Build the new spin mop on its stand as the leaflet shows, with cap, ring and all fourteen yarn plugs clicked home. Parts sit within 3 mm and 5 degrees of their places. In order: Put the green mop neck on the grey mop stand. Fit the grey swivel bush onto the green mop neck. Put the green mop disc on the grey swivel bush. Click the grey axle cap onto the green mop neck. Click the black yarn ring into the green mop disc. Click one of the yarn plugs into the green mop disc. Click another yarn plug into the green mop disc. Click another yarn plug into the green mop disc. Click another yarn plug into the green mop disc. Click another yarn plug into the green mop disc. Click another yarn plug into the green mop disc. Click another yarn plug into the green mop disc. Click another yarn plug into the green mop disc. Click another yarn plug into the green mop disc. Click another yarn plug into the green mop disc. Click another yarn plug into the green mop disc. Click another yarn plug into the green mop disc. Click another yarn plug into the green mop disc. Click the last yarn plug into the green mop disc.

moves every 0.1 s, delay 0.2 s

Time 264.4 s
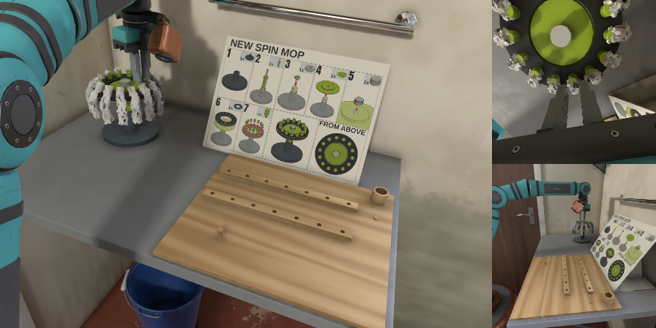C534 R440591472499600501558500582017

R501457499
R501467499499500499540
R501479498499500500540
R501488498500500500540
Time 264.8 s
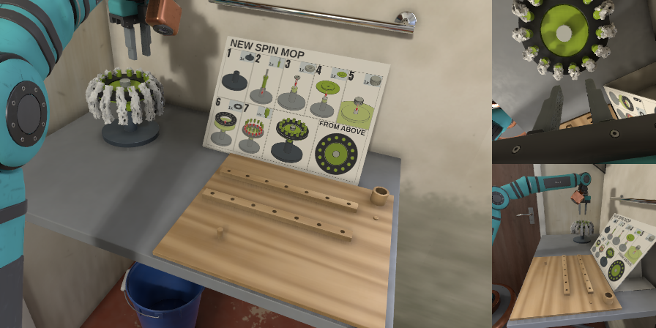C534 R440576472500600501558500582041

R500494498500500500539
R500497499
hold
hold
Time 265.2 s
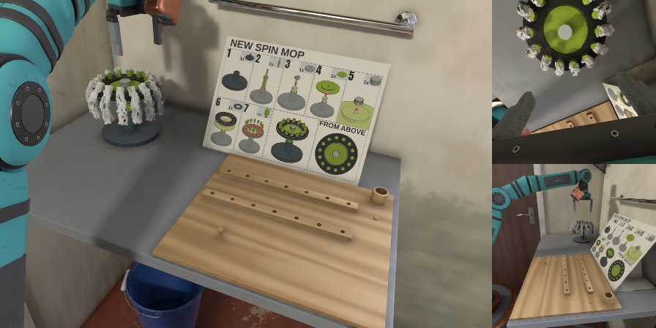C534 R440573472500600500558500582110

hold
hold
hold
hold
